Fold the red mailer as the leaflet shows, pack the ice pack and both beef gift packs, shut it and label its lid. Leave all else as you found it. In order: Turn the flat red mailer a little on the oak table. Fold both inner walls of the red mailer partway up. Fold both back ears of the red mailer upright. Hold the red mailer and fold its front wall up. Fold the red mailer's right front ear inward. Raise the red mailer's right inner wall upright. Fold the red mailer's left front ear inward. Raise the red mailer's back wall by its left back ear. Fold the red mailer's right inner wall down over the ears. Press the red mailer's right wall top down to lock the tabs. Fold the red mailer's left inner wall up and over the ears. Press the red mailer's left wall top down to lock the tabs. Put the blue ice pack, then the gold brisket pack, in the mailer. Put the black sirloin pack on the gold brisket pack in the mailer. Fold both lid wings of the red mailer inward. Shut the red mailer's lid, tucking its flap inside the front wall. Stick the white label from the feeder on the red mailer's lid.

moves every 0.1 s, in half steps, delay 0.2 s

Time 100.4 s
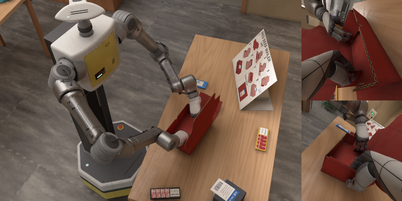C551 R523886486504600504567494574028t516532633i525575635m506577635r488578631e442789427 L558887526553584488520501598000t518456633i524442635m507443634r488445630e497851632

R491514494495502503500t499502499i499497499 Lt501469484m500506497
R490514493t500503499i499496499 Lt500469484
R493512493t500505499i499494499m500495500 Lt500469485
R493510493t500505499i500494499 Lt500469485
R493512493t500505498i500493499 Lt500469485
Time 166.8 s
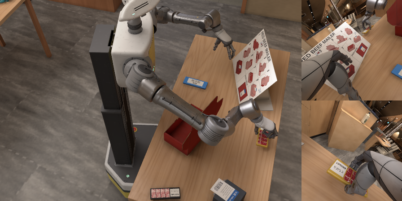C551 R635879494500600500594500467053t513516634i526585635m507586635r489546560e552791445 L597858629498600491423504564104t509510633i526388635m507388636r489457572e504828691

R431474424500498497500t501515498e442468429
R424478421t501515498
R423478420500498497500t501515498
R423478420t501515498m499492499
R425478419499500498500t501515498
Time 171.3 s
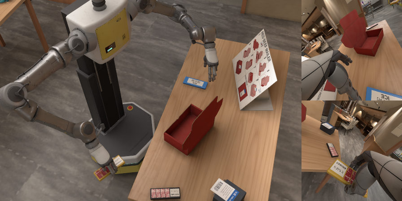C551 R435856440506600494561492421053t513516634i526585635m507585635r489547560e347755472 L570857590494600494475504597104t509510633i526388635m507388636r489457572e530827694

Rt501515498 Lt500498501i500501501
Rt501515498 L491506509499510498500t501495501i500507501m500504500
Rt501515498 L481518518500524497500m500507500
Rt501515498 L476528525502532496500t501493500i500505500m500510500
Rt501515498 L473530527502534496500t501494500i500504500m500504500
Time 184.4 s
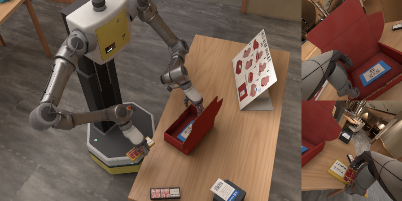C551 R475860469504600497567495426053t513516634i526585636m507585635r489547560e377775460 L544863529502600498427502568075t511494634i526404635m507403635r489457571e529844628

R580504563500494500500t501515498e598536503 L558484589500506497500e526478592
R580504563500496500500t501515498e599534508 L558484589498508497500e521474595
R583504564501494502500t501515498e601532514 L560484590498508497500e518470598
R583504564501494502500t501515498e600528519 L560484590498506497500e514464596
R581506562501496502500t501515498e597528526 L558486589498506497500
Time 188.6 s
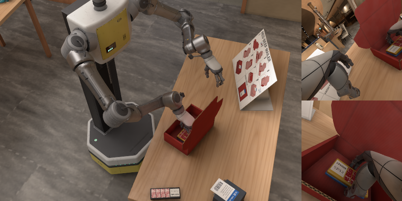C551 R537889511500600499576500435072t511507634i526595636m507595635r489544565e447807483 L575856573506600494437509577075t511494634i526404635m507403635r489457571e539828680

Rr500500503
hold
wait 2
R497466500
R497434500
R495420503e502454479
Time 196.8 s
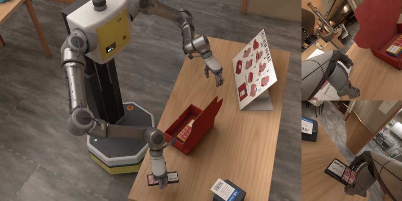C551 R497872434500600499510499400053t513514634i526584635m507584635r489547560e410789461 L575856572506600494437509577075t511494634i526404635m507403635r489457571e538828680

R482480599503478500500t501516498
R487484598503478500500t501516498
R496486594501480502500t501516498
R508488590501480502500t501515498e522508504
R517490586501478502500t501516498e532504504
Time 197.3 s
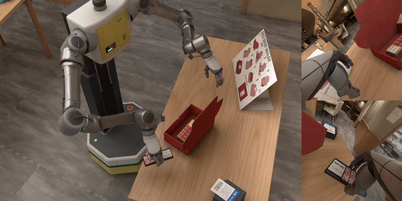C551 R492866460501600499530499405053t513514634i526584635m507584635r489547560e403787460 L575856572506600494437509577075t511494634i526404635m507403635r489457571e539828680

R528492583501478502500t501516498e542508507
R537494579503478500500t501516498e549512510
R546496575503478500500t501516498e557514514
R556498571500478500500t501516498e564516518
R565500567500478500500t501516498e572512522
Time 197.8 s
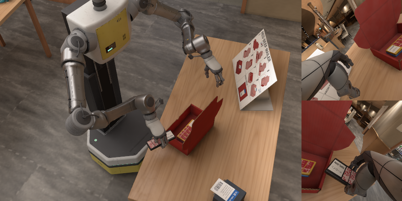C551 R498864483500600499548500412053t513514634i526584635m507584635r489547560e412790462 L575856572507600494437509577075t511494634i526404635m507403635r489457571e539828680

R574502565502478499500t501516498e575512525
R578502565502480499500t501516498e577512531
R579502562500480500500t501516498e573512534
R579502562499478498500e574508538
R579504562500478497500e573506541
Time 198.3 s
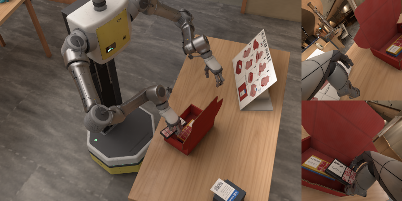C551 R517865501499600500565500424053t513514634i526584635m507584635r489547560e431793468 L575856572507600494437509577075t511494634i526404635m507403635r489457571e539828680

R561500547500484497500
R526498523502492499500
hold
hold
hold
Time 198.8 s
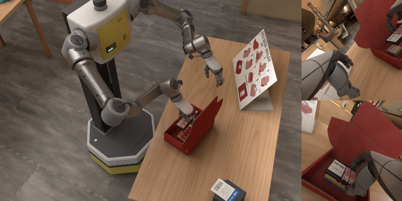C551 R535866514499600500576500435053t513514634i526584635m507584635r489547560e447795477 L575856573506600494437509577075t511494634i526404635m507403635r489457571e539828680

hold
R510534490
R519568482
R514574485e505540521
R503562493e503532518
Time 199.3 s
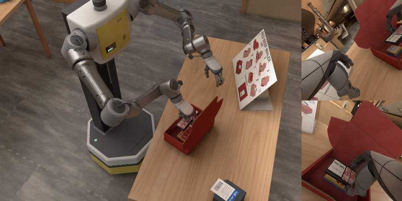C551 R535869513500600500576500435053t513514634i526584635m507584635r489547560e447796477 L575856573507600494437509577075t511494634i526404635m507403635r489457571e539828680

R496548498e500528514
R496532501t501512499i499495500m499494499
R496516501t500504500i500498500m500498500
Rt500499500i500501500m500501500
hold
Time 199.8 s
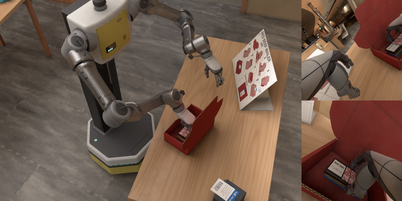C551 R537885511499600500576500435053t513514634i526584635m507584635r489547560e447805482 L575856573507600494437509577075t511494634i526404635m507403635r489457571e539828680

Ri500501500m500501500
Rt500499500i500501500m500501500
Rt500497500i500503500m500503500
Rt499493500i500507500m500507500r500499503
Rt499492500i500510500m500510500r500497506
Rt499496500r500497507
Ri499504500r500498507
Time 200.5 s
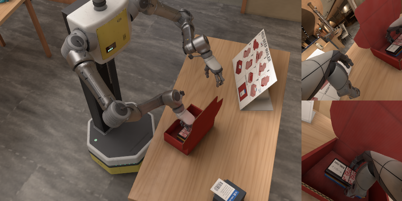C551 R537885511500600500576500435067t512508634i526591635m507591635r489546562e447805482 L575856573506600494437509577075t511494634i526404635m507403635r489457571e539828680

hold
Rr500500503
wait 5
R497498500
hold
hold
Re492520506
Re474554516
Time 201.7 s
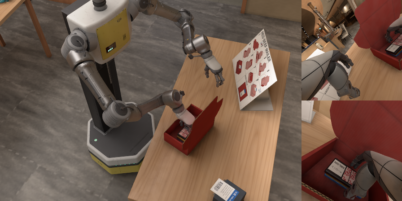C551 R537885511500600500576500435075t511505634i525597635m507597635r489544571e447805482 L575856573506600494437509577075t511494634i526404635m507403635r489457571e539828680

Re463578527
Re461586538
Re464586546
Re470582554
Re473578561
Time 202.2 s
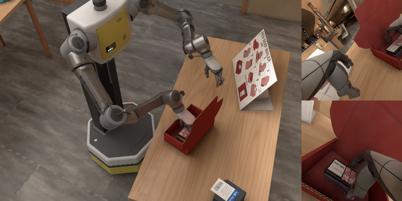C551 R537885511499600500576501435075t511505634i525597635m507597635r489544571e440820487 L575856573506600494437509577075t511494634i526404635m507403635r489457571e538828680

Re477572568
Re486550552
hold
hold
hold
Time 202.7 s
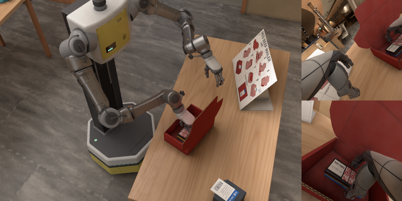C551 R537885511499600500576501435075t511505634i525597635m507597635r489544571e433838501 L575856573506600494437509577075t511494634i526404635m507403635r489457571e539828680

R497466500 L509490481491498511500t501496500i500504500m500504500
R496432501 L522484465482496523500t501493500i500508500m500507500
R492420506 L529480457477494526500t502490500i500510500m500510500
R483422507t500501500i500499500m499498500 L527480456477494526500t502490500i500510500m500510500
R455432495507500495500t501505500i500495500m499495500e469492470 L526480457478494528500t502490500i500510500m500510500
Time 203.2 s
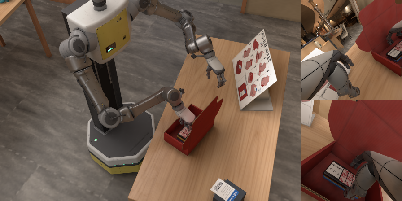C551 R537878511500600500576500435075t511505634i525597635m507597635r489544571e433838500 L577855568498599488435508576067t512491634i526408635m507407635r489457571e540828677

R427446481513500488500t501508500i500492500m500492500e425502460 L524480458480492527500t502490500i500511500m500511500
R410456464520500483500t502510500i500490500m500490500e392508459 L523480457479492525500t501491500i500507500m500510500
R402460452523500481500t502511500i500489500m500489500e376506461 L523480457476494525500t501497500i500505500m500505500
R403464447526500481500t502510500i500489500m500489500 L524482458477494526500t500498500i500503500m500503500
R412466445526500481500t502509500i500489500m500489500 L526484457477494526500t500498500
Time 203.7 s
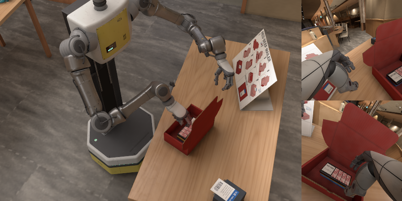C551 R524862508508599508576499435059t512513634i525588635m507588635r489544571e419837493 L584850556474591468429505570035t514475634i526424635m507424635r489457571e543828668

R425470440525500480500t501509500i500495500m500495500 L524486458479494525500t500497500m500502500
R439474435525500480500t500502500i500495500m500495500 L517490458480494524500t500500501m500501500
R459478429525500480500t500502500 L499498457486494515500t499500500
R477480423525500480500i500498500m500499500 L481506460495496506500t500499500
R496486419524500478500t500507499i500497499m500497499r500500499 L483506476m500499500
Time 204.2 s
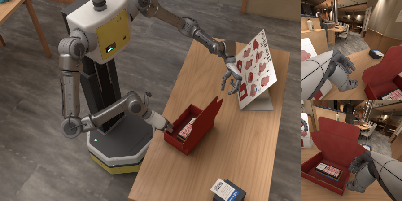C551 R503853494526591531576500435032t515526634i525575636m507575635r489544571e386835486 L590846543455573449425500566029t515472634i526427635m507428635r489457571e545829658

R513490415525500477500t500502500i501500500m500499500r500500501 L493502493500500500500
R530494412525502480500t500502500i500499500m500498500r500500501
R543496405525502480500t500499500i500501500m500501500
R549500406524502478500t500499500m500501500
R549500413524502478500i500501500
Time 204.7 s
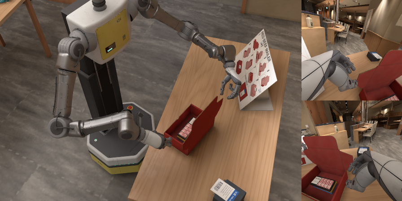C551 R505849472543575551576501436026t515529634i526572635m507571635r489543571e378828481 L587847537454571446424500565028t515471634i526427635m507427635r489457571e544831654

R546506457515502487500
R540512501505502494500
R526510519500500497500
hold
hold
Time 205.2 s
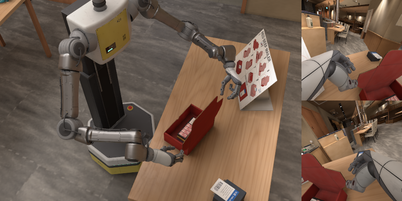C551 R518850456553558562576500435028t515529634i526573635m507572635r489544572e390825478 L587847537454571446424500565028t515471634i526427635m507427635r489457571e544832654

hold
hold
hold
R500498503
R501498504
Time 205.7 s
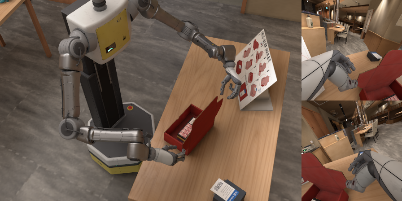C551 R519850457553557562576500435028t515529634i526573635m507572635r489544572e391826478 L587847537454571446424500565028t515471634i526427635m507427635r489457571e544831654

hold
hold
hold
R513502518t500502500i500497500m500497500 L485502486t501497500i500503500m500503500
R526508533t501504500i500496500m500496500 L472508468t501495500i500505500m500505500
R527508535i500496500m500495500 L471508467i500505500m500505500
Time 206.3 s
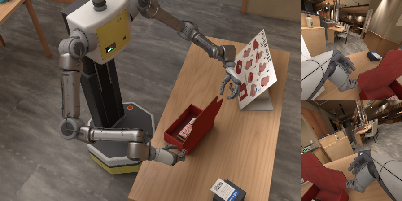C551 R519850457553558562576500435028t515529634i526573635m507572635r489544572e391826478 L587847537454571446424500565028t515471634i526427635m507427635r489457571e544831654

R520506525t500503500i500496500m500495500 L479506478t501496500i500505500m500505500
R510502515t500503500i500496500m500495500 L487502489t501496500i500505500m500505500
R500498507500502500500i500495500m500495500 L493498500499498498500t501496500i500505500m500505500
R491496509500508500500t500503500i500495500m500495500 L490496507499492498500t501496500i500505500m500505500
R486498515500516500500t500503500i500495500m500495500 L485496510500486500500t501496500i500505500m500505500
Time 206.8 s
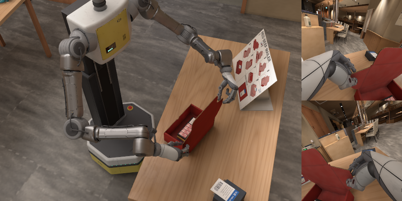C551 R525853464553558562576500435016t516534634i526567635m507565635r489544572e396829481 L582849530454571447424500565014t516465634i526434635m507434635r489457571e542834649

R484498519500518500500t500503500i500495500m500495500 L482498513498482501500t501496500i500506500m500505500
R487498519500518500500t500503501i500495500m500499500 L481498511498480501500t501496500i500506500m500506500
R488498521499522498500t500503501i500495500m500501500 L480500510500478500500t501496501m500502500
R489500523499524498500t501504500i500496500 L477500506500476500500t500497499i499502499m500502499
R487500524502526499500t501506500i500498500 L476500507500474500500t501490496i498504498m499505497r500500498
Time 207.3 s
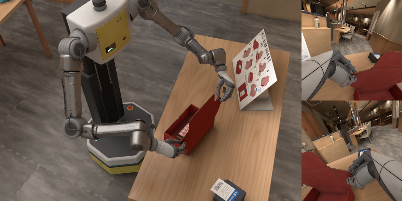C551 R523852467560558555567500426005t516538634i526559636m507559636r489544572e392836487 L579848532462570440416500554001t517460634i526443636m507441636r489457571e535840651

R487498524502526499500t501506500 L475500506500474500500t502485493i498506497m499509495r500500497
R490498524500526500500t500503499i499496499m500497499 L473498504500474500500t501484493m499510494r500500497
R494500526500526500500t501508496i498493497m500493497r500500498 L474498501500476500500t501484494i499507497m499510495r500500497
R497500527500526500500t501514494i497489496m499490495r500500497e524538571 L476500500500476500500t501484494r500500497
R499500530500526500500t501516494i497490496r500500497 L473498497500474500500t501484495i498506498r500500497
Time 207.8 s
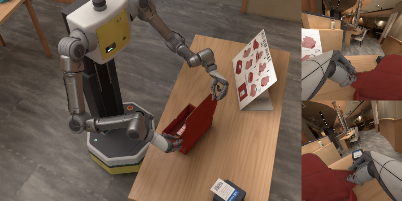C551 R520852471572558539548500412001t517542635i526557636m507561636r489544572e392850505 L574849534477571433405500533000t517458634i525445635m507441636r489457568e522850648

R502500533500526500500t501515494r500500497 L471498494500474500500t501484495i498506498r500499497
R504500534500524500500t501514495r500500497 L470498489500474500500t501485495r500499497
R507500534500524500500t501514495i497487495m500493497r500500497e533518560 L472500488500474500500t501486495i498509497r500499497e458516459
R510502532500524500500t501514495i497488495m500495498r500500497e526512543 L473502490500476500500t500486495i498510496e473508470
R512502531500524500500t501514494r500501497e523508533 L473502487501476502500t500485494m500507497r500499498e489502478
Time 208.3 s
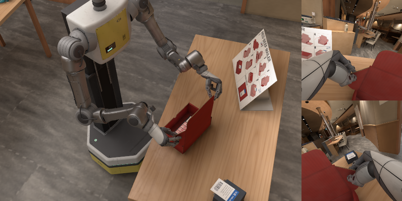C551 R519852476579558519524500403000t517544634i526558637m506558634r489544567e399859525 L569848534494571429400500508000t517457634i526443636m506443635r489456563e509857640

R513502532500524500500t501515494m500497499r500501497e523504525 L477502485501476502500t500485494m500505498e500498480
R515502531500522500500t501515494r500501497e524502520 L478504484500478500500t500484494i497510496r499498499e503496480
R515502528500520500500t500514495r500501498e525500514 L478504484500478500500t501484494e506496481
R515504528500520500500t500514495e526500509 L478504484500478500500t500484494e511494477
R517504530500520500500t500515495r500502499e524498503 L478506484500480500500t500484494m500504498e511494477
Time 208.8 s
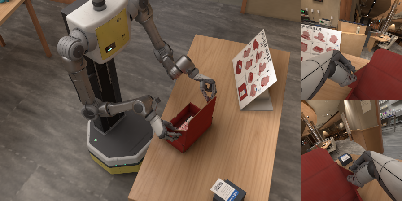C551 R520852481582557499499500400000t517543634i526560637m507557634r489545562e404861534 L564848532511571430401500484000t517458634i526441636m507445634r489454560e505857635

R514508530500518500500t500515494m500498499e521496502 L476508487500482500500t500484494e497498475
R510514532499516498500t500515494i497485494e515500514 L473514493500484500500t500484494e479504481
R494530536495508493500t500514495 L463532510497492495500t500484494m499504498e463514517
R477548541490500490500t501515494i497485495m499494497 L453548527490500490500t500484494i498513495e456522559
R477556536489494488500t501515494 L455556530489506488500t500484494
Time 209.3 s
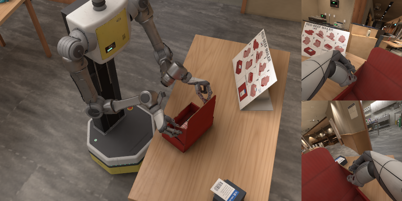C551 R521852486581556481478499402000t517543634i526561637m507558634r489547560e408861538 L560849531527569433407501463000t517458634i526440637m507444635r488453560e504857629

R485556528489492488500t501515494 L468554520491508487500t500484494
R490556517489490488500t501515495 L477552512491508487500t500484494m500503499
R494556512489490491500t501515495 L480550510491510487500t500484494
R492554506490488493500t501515495 L485552510493512487500t502484494i496515495m500506497e500500559
R488550504491484494500t501514495 L491548511495514489500t501486494m499508495
